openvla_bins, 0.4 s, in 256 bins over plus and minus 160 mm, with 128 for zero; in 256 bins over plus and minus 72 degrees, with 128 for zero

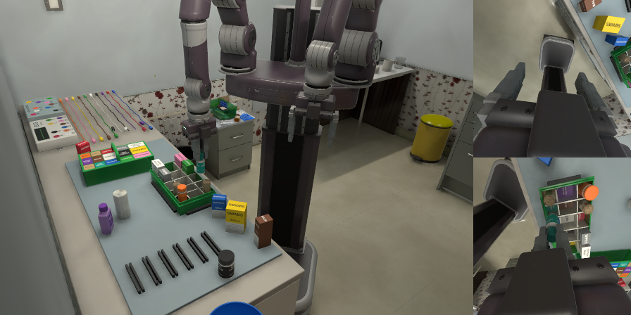R -116 -8 1090, -2 86 50, -83 26 -49, 17. L 200 -51 925, -2 86 51, -96 -16 24, 94. Base. Camera 718, 2 -86 -50

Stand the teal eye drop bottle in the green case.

127 142 136 128 128 128 43 128 128 128 128 128 128 255 128 128 128
